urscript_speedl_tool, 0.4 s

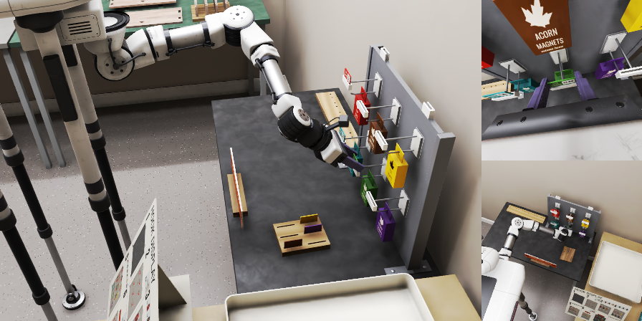R 271 842 1045, 76 64 9, 12 0 -99, 49. Base. Camera 1769, -3 62 78, 100 5 0

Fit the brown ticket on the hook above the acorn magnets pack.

speedl(in_tool([0.000, 0.000, -0.014, 0.00, 0.00, 0.00]), a=5)
rq_move(107)
set_base([0.000, 0.000, 0.000])
